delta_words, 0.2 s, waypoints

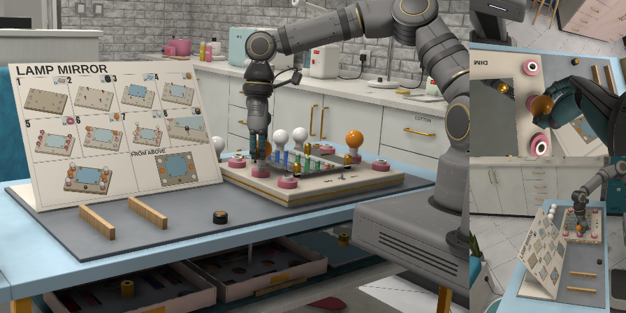R 70 291 1252, 12 89 45, -23 46 -86, 34, tips 12 13 104, 20 60 105, 5 60 105. Base. Camera 1234, 1 24 97, 100 -4 0

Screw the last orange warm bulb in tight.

R left 2 cw 41 close 15t502515497i499493498m500492498 B500500500
